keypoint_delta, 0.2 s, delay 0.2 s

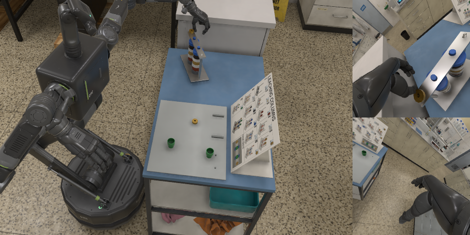R -238 856 564, 0 100 0, 95 0 -32, 96, tips 15 -12 123, 21 106 124, 4 106 125, -13 107 122, -28 104 102. L 172 1085 1592, 0 100 0, -99 0 15, 32, tips 9 -24 124, 24 -71 125, 6 -71 125, -10 -40 66, -21 -39 59. Base. Camera 1283, 3 76 65, 100 -3 0

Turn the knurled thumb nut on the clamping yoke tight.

R499501498500499500500499500 L468500492495501501504501500t509501500i500501500m500500500r500500500l500500500 B500500500
